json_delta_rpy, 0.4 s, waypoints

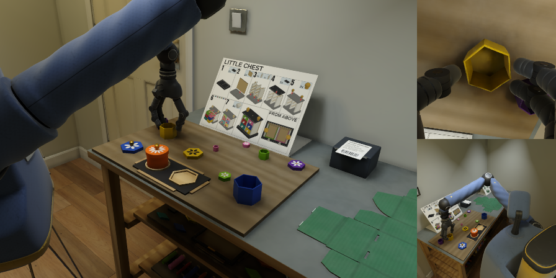R 589 256 63, 0 1 -100, -58 81 1, 63, tips 0 -43 176, 15 42 178, -15 42 178. Base. Camera 300 -876 545, 33 84 -42, 93 -36 2

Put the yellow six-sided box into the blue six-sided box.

{"arm": {"position": {"x": 0.0, "y": 0.0, "z": 0.2}, "rotation": {"roll": 0.0, "pitch": 0.2, "yaw": 0.1}, "grip": 0.36, "thumb": {"thumb_x": 0.0, "thumb_y": 4.5, "thumb_z": 0.0}, "index": {"index_x": 0.0, "index_y": -4.5, "index_z": 0.0}, "middle": {"middle_x": 0.0, "middle_y": -4.5, "middle_z": 0.0}}}
